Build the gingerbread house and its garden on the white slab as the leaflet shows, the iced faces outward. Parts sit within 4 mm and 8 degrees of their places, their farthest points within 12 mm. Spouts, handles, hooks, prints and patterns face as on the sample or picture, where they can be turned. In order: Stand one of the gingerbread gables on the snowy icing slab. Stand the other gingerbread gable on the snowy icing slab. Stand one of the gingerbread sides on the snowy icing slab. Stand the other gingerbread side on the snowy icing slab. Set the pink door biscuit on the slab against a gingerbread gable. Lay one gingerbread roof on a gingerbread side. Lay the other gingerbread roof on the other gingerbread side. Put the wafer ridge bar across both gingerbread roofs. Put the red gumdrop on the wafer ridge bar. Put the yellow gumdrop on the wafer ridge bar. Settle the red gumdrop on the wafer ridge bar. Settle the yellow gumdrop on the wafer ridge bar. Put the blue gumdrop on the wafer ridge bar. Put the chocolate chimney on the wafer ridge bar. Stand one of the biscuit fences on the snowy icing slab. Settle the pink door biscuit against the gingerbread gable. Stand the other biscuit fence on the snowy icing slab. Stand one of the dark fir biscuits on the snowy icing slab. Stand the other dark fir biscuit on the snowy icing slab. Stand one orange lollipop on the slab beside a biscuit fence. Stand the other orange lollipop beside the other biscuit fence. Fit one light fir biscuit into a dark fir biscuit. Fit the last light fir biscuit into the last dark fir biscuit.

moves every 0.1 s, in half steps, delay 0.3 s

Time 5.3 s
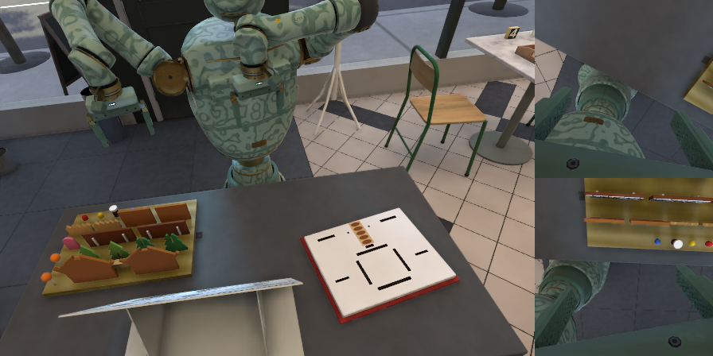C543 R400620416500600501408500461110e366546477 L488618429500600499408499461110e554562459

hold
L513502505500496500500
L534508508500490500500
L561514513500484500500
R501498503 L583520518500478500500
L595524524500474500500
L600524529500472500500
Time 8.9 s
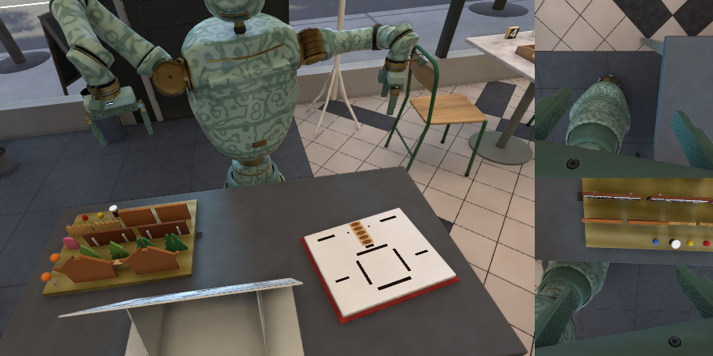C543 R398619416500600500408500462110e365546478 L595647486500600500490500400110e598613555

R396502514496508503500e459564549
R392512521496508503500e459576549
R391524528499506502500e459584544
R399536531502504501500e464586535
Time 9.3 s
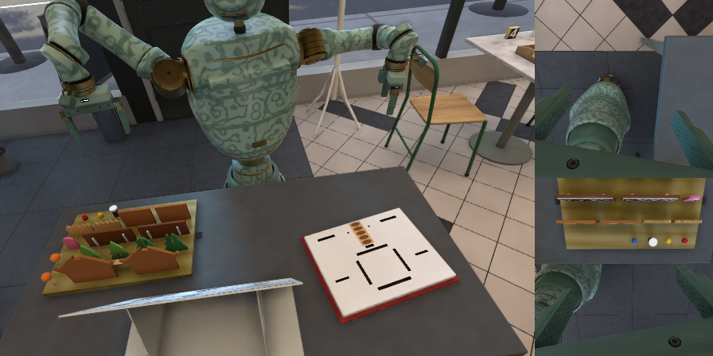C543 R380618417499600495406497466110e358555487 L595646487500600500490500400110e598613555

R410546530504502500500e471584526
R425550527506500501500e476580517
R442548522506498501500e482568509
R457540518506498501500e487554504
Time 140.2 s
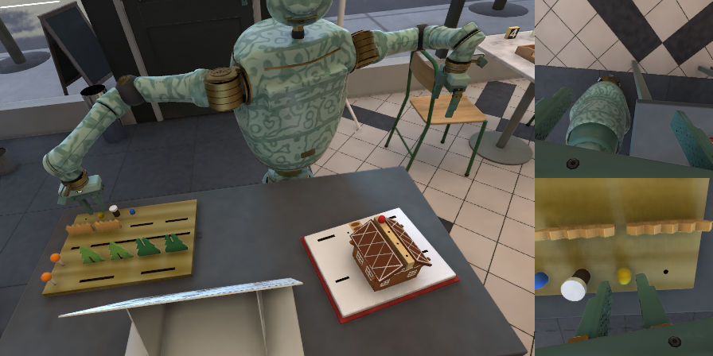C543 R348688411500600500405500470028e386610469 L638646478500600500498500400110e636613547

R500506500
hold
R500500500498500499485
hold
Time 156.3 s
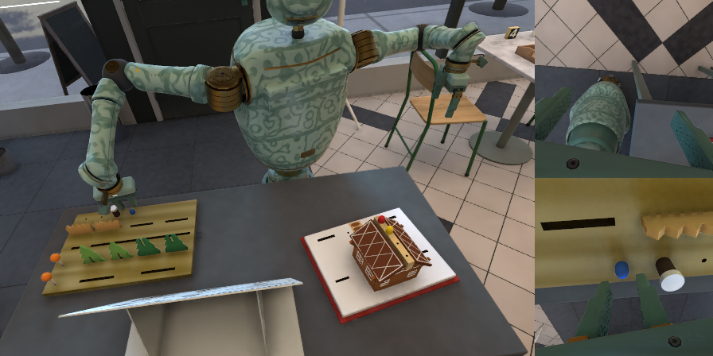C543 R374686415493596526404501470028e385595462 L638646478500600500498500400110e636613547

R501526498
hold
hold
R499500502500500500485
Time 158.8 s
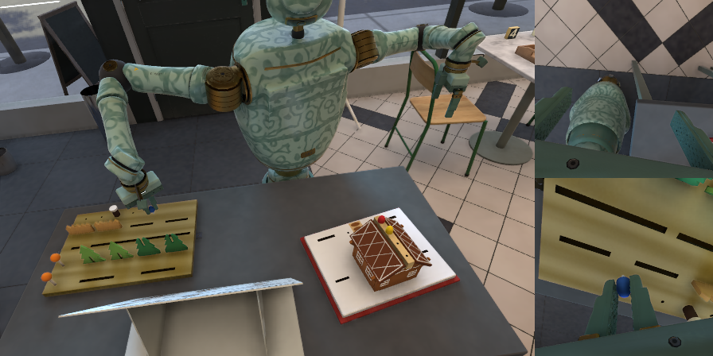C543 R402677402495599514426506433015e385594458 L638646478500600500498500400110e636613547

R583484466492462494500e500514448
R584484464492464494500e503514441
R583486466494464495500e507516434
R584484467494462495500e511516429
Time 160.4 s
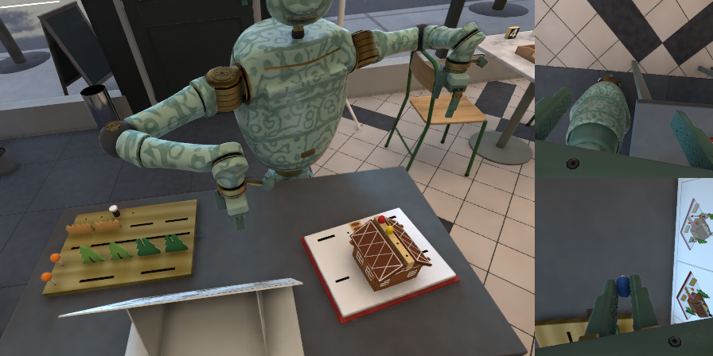C543 R472664375499600500527500404015e404608399 L638646478500600500498500400110e636613547

R587484479496462500500
R585484478496462500500
R584484480496464500500
R586482481493464501500
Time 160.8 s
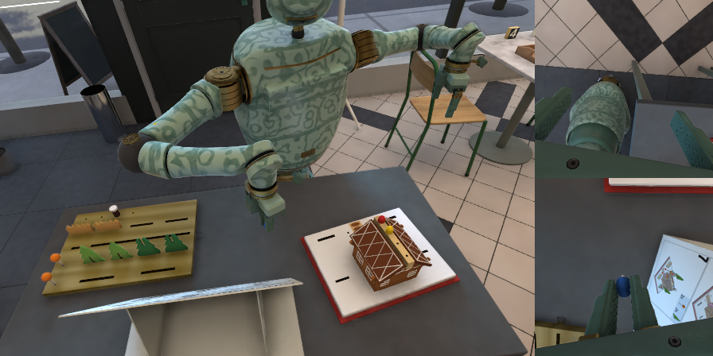C543 R493661370499600499556499417015e420609385 L638646478500600500498500400110e636613547

R586482481490462502500
R586484481491462500500
R586484481491464500500
R586484481488464501500
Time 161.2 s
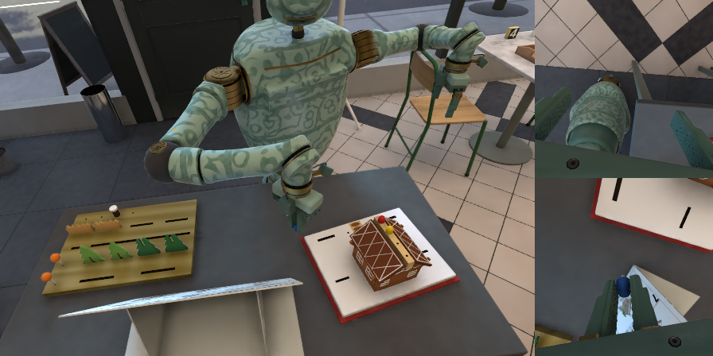C543 R511657365499600495577497436015e438609376 L638646478500600500498500400110e636613547

R586484481487464503500
R588484482489464503500
R585484483489464503500
R585484483489464503500
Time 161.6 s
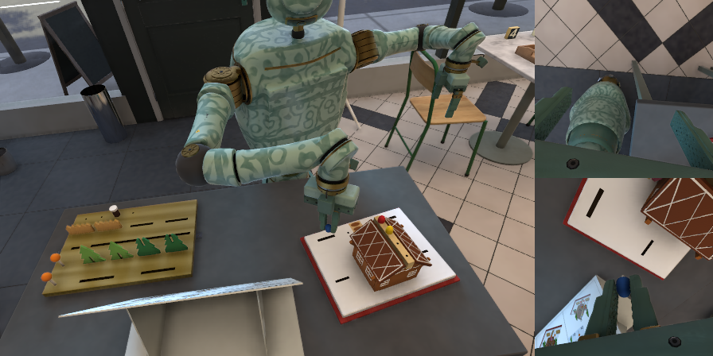C543 R530654361500599488592495460015e456609373 L638646478500600500498500400110e636613547

R585482483489464503500
R585484483488464505500
R582490484488466505500
R575498485489468503500
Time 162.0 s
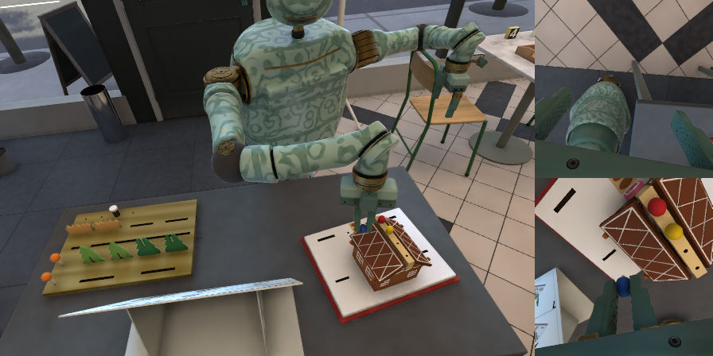C543 R549651357501598481599496487015e475608374 L638646478500600500498500400110e636613547

R550516490493478501500
R523530494496490500500
R505524496
hold
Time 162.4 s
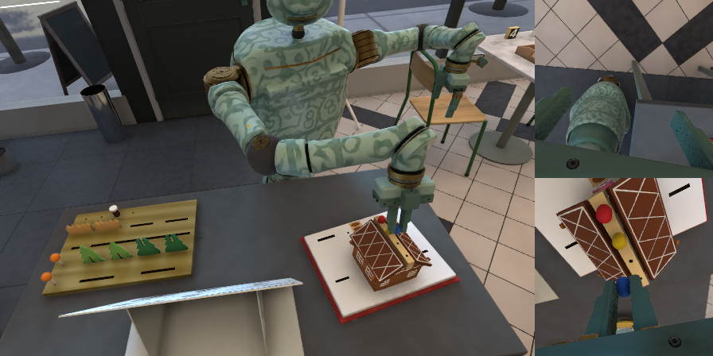C543 R566649354502597475599500511015e493609379 L638647478500600500498500400110e636613547

hold
hold
R500508500
R500516500
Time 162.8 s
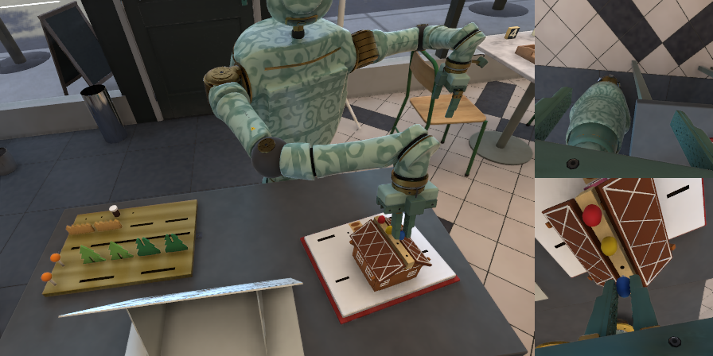C543 R568653354503596474599501514015e496612380 L638646478500600500498500400110e636613547

R500520500
R497518501
R497516501
R500516500
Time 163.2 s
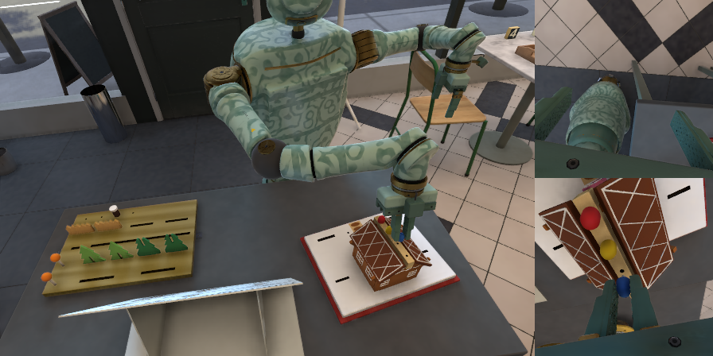C543 R568656354503596474599500514015e496613380 L638646478500600500498500400110e636613547

R500518500
R500520500
R498516499
R498512499
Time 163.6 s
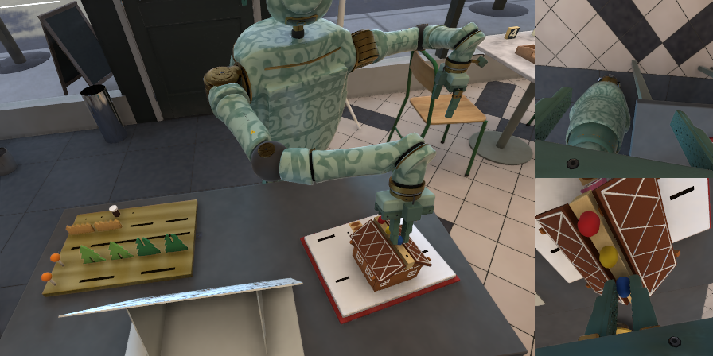C543 R568659354503596473599500514015e496615381 L638646478500600500498500400110e636613547

hold
hold
R498508499502500501510
hold
hold
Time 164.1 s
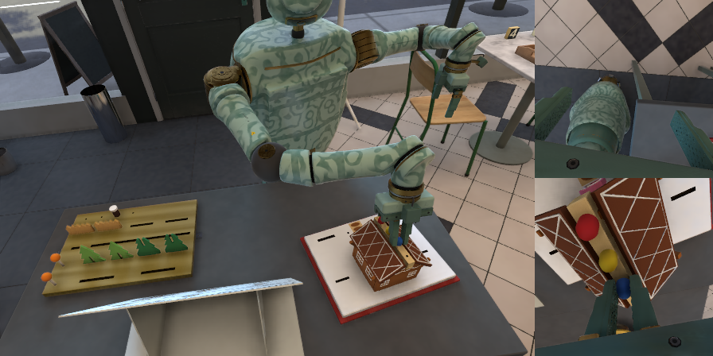C543 R568660354504596473599500514015e495616381 L638646478500600500498500400110e636613547

hold
hold
hold
hold
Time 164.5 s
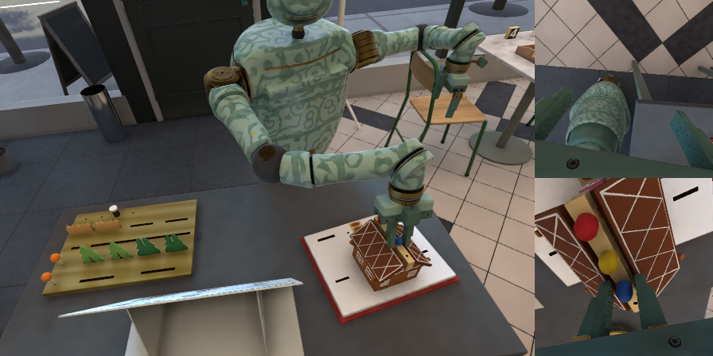C543 R568661353503597474599501514025e495617381 L638647478500600500498500400110e636613547

R499488502502500501500
R499476502506500501500
R499474502515500501500
R499478502523500503500
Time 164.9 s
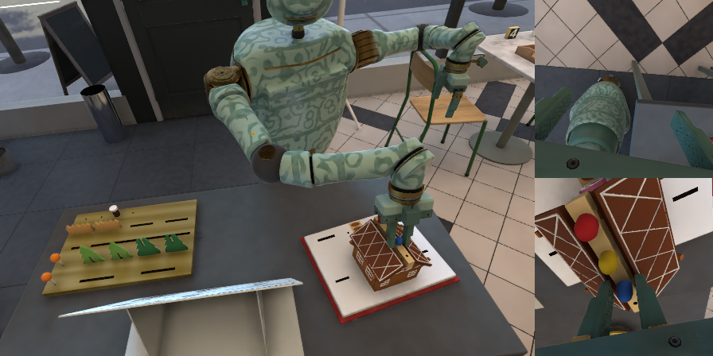C543 R568661354503597474599501514025e495617381 L638646478500600500498500400110e636613547

R499480502525500504500
R501480503523500503500
R499486502520500501500
R500490500513500500500
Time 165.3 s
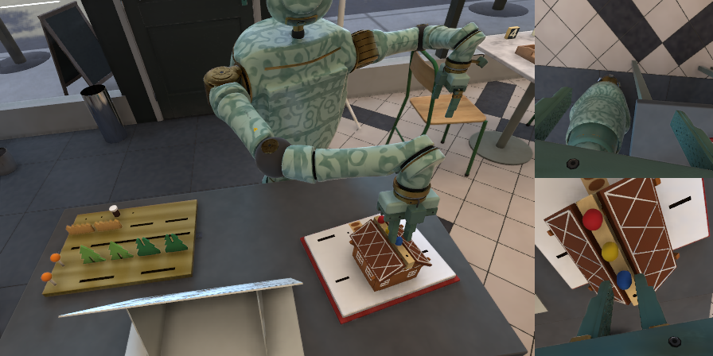C543 R568656354501599487599500514025e498613381 L638646478500600500498500400110e636613547

R500494500506500501500
hold
hold
R498498499500500500482
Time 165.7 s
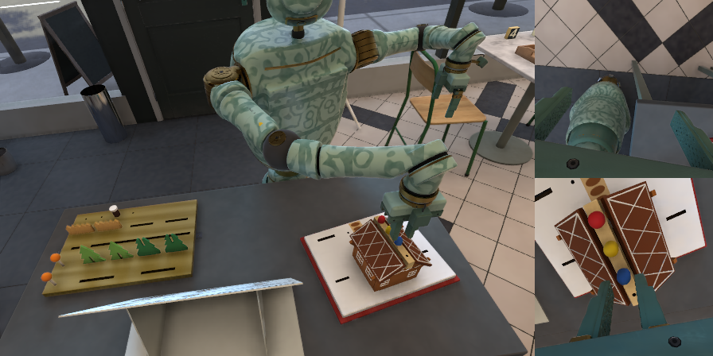C543 R568653354500600499599500514025e502610384 L638646478500600500498500400110e636613547

hold
hold
R499500502
R499502502
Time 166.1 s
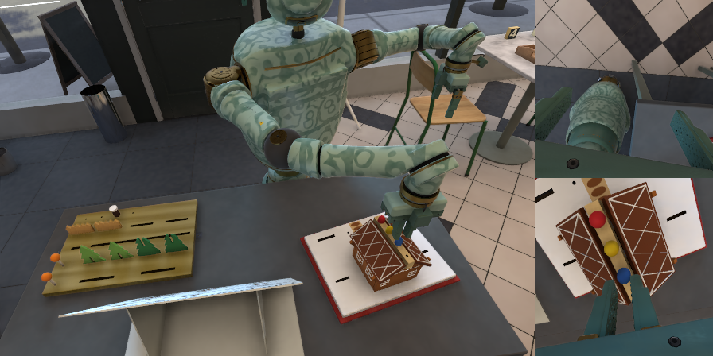C543 R568653354500600500599500514004e503609384 L638646478500600500498500400110e636613547

R500506500
R500512500
R499514502
R499514502
R498514499
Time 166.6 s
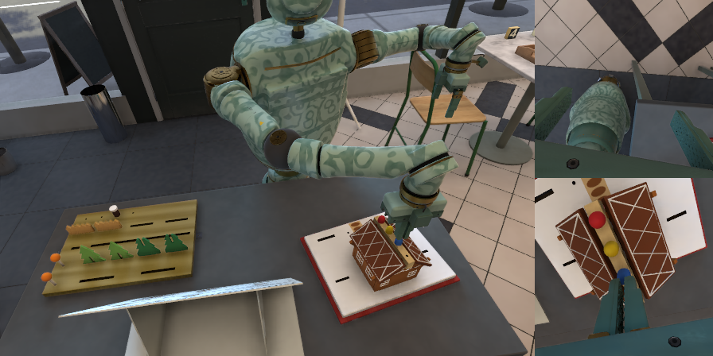C543 R568653354500600500599500514004e503609384 L638646478500600500498500400110e636613547

R498518499
R498518499
hold
hold
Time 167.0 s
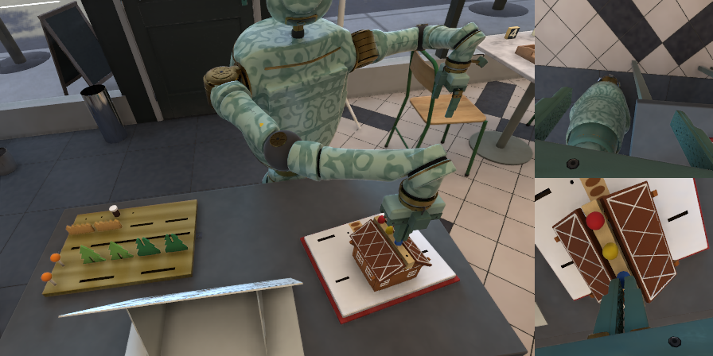C543 R568656354500600500599500514004e503611384 L638646478500600500498500400110e636613547

hold
R500488500
R495468502500502500500
R478452504500508500500
R454454510500516500500
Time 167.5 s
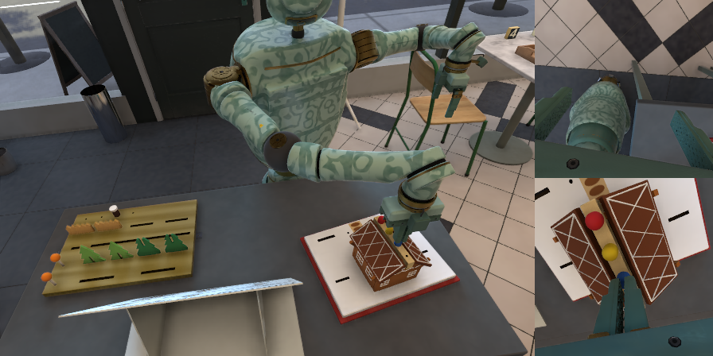C543 R568657354500600500599500514004e503611384 L638646478500600500498500400110e636613547

R426478516500526500500
R404502521500534500500
R393514524502538501500
R390514527502540501500
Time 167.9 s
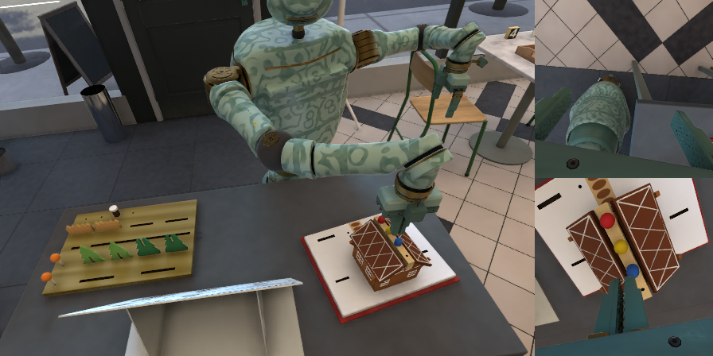C543 R565650354500600499600500510004e497608381 L638647478500600500498500400110e636613547

R392514526502540501500
R392516526504540502500
R392516526504538502500
R392514526502538501500
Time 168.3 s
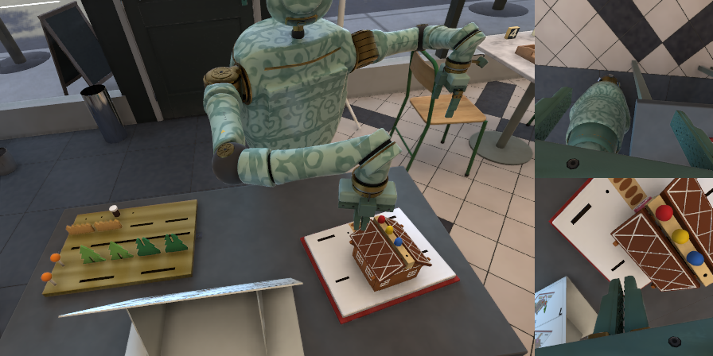C543 R542650359500600498598499481004e472609373 L638646478500600500498500400110e636613547

R391514528502540501500
R393514528502540501500
R394514527504538502500
R392516526504538502500
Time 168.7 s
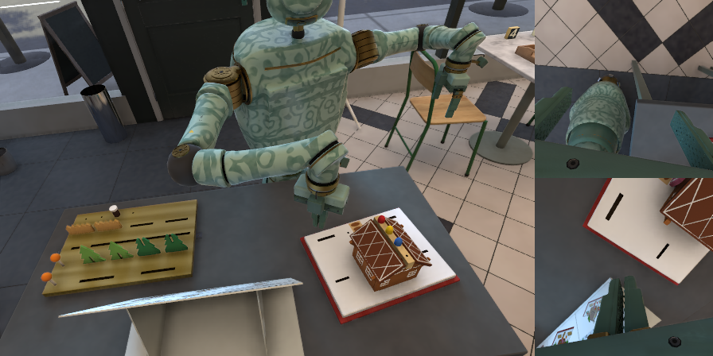C543 R519654365500600499589499454004e448609374 L638646478500600500498500400110e636613547

R393516528502538501500
R393514528501540503500
R393514528503540504500
R392514530504538502534
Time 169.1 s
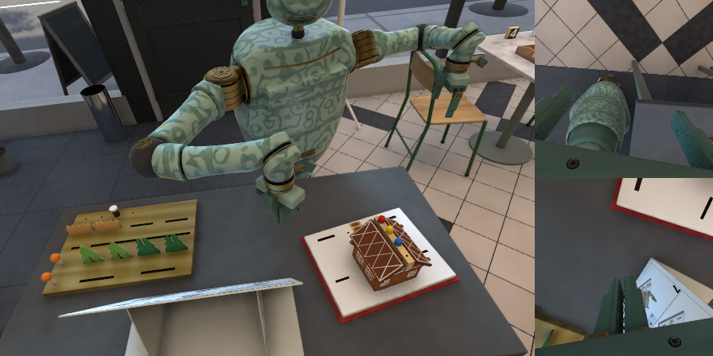C543 R497657370500600500572500431004e426608382 L638646478500600500498500400110e636613547

R392514530503538504500
R392514530504538505500
R394514531504538505500
R394514531504538506500
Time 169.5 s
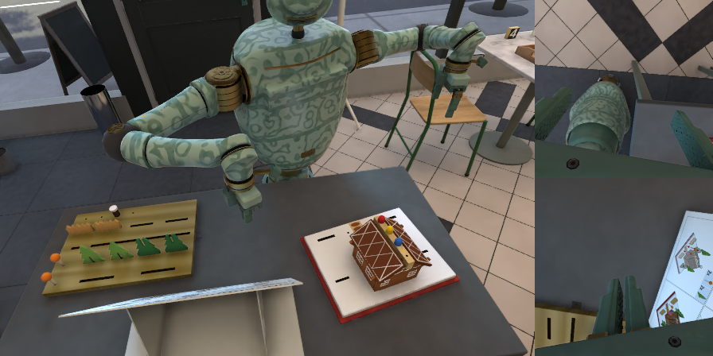C543 R474660377499600501550501413019e405607397 L638646478500600500498500400110e636613547

R394514531504538506500
R395514534505538507500
R395514534504538509500e475484593
R395514534503536508500e482488592
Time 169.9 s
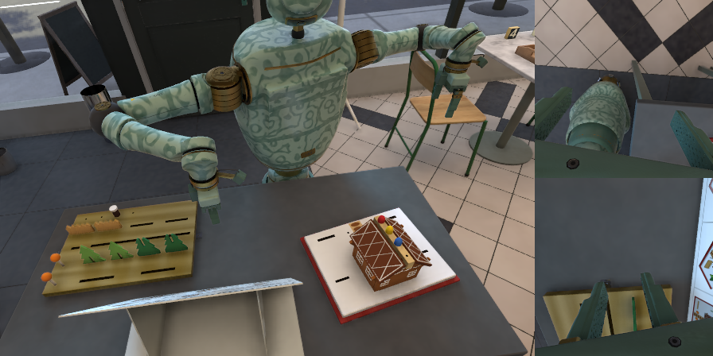C543 R452663383497600504523505403038e391603418 L638646478500600500498500400110e636613547

R398514533503536508500e488486586
R397514535503536508500e495486576
R396514537504538509500e498488573
R397512535503538508500e503490564
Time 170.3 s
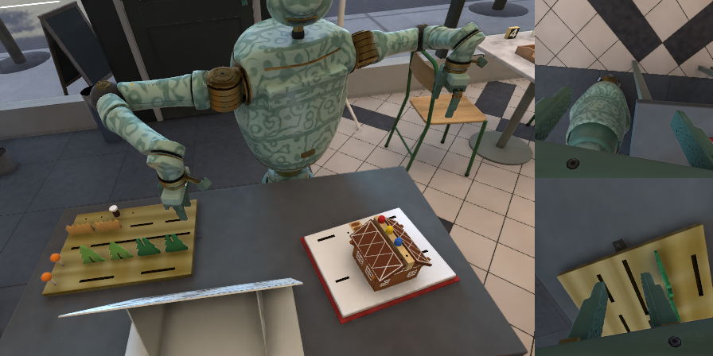C543 R429666390494599508494508400038e385599439 L638647478500600500498500400110e636614547

R397512535502536510500e505494556
R397512535502536510500e505496547
R397514535502536510500e506498541
R397514535501536512500e505500534
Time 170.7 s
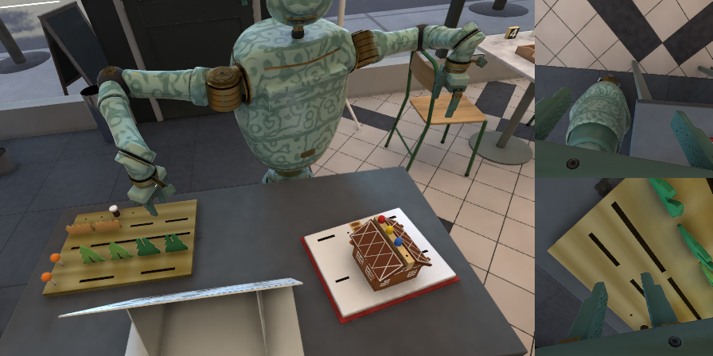C543 R407669398491599513466509406038e385596455 L638647478500600500498500400110e636613547

R399512536501536512500e504502527
R399512536501536512500e503506520
R404518534501534512500e502510510
R416524529499530511500e499516502
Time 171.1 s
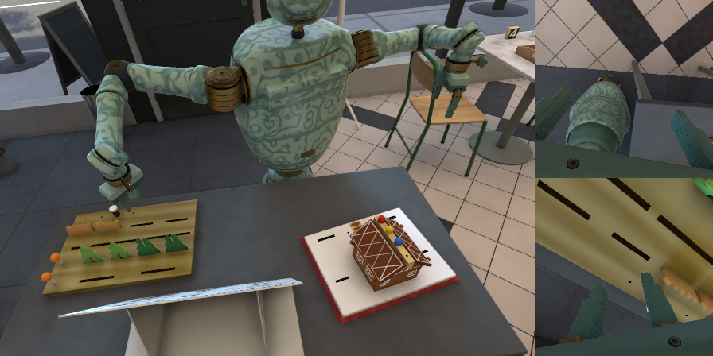C543 R384672405488598516442506419038e386596465 L638646478500600500498500400110e636613547

R444532516501520507500
R474536507500508504500
R494524499
hold
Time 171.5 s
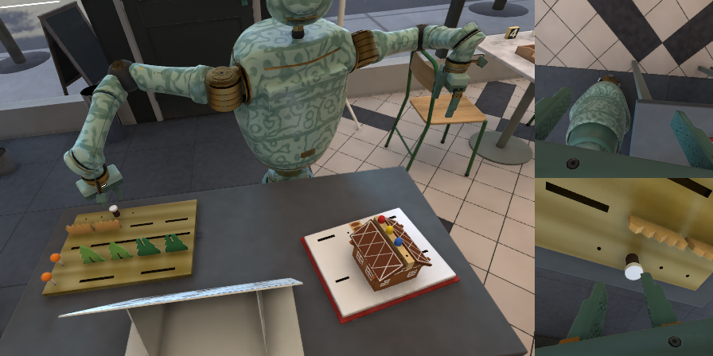C543 R366676412486597520425503434038e386598468 L638646478500600500498500400110e636613547

R503500499500500500500
hold
R500502500
R500512500
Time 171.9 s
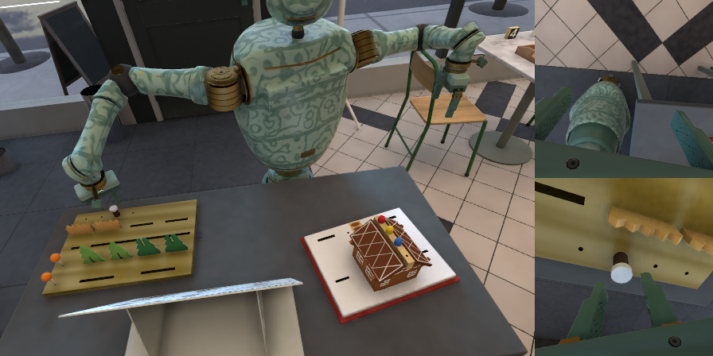C543 R361681413485597521421500439038e386600467 L638646478500600500498500400110e636613547

R500522500
R500528500
R500530500e498520495
R500518500
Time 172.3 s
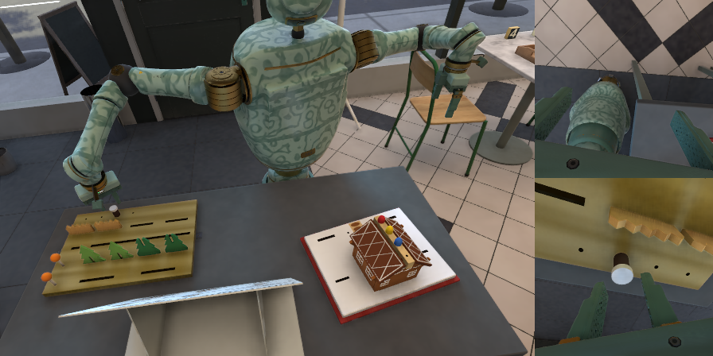C543 R361683413485597521420501439038e386601466 L638646478500600500498500400110e636613547

hold
R502500501
R502500501500500500483
R500500500
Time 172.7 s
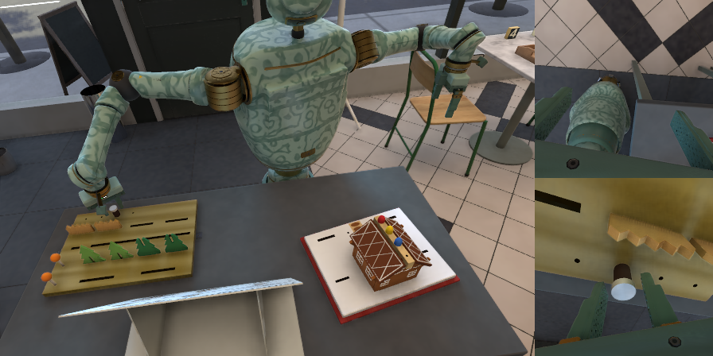C543 R361688413485597521420501439038e385604465 L638646478500600500498500400110e636613547

hold
hold
hold
hold
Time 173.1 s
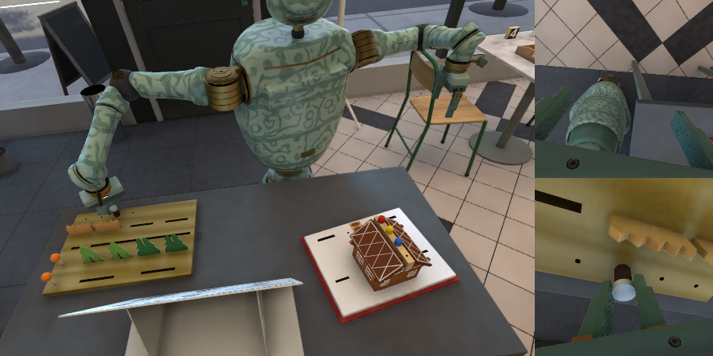C543 R361688413485597521420501439023e385604465 L638646478500600500498500400110e636613547

R500484500
R500466500
R504452500
R513446496499494497500e504478513
R542458483498482495500e503486511
R573474472497472492500e501490503
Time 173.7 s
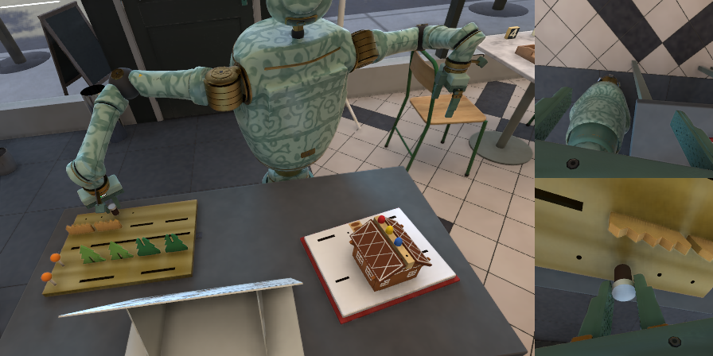C543 R361686413485597521420501439023e385602466 L638646478500600500498500400110e636613547

R587482466497466489500e499494493
R591484463497462487500e497498487
R592486464497462487500e497502480
R592486464497464489500e496502478
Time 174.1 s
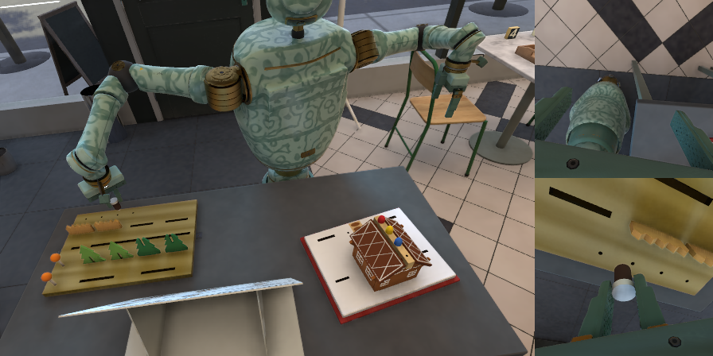C543 R370676410486597518428502430023e386598468 L638646478500600500498500400110e636613547

R592486466497464489500e496504473
R592484464497464489500e494506468
R592484464495464488500e495508461
R592484466494462490500e496508460
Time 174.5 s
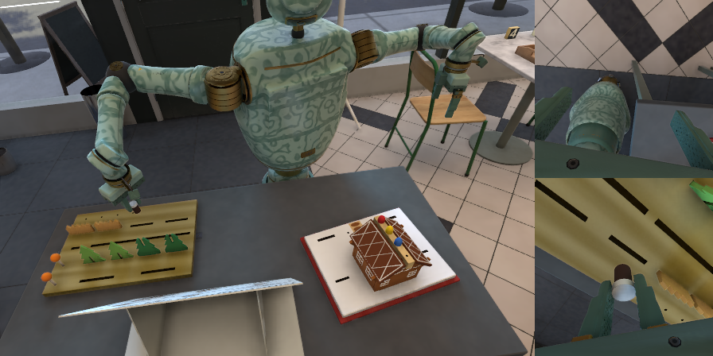C543 R389673402489599512450505413023e385598464 L638646478500600500498500400110e636613547

R591486468496462491500e497508449
R592486466495464493500e499508441
R592484466495464493500e500510435
R591484468496462494500e503510428
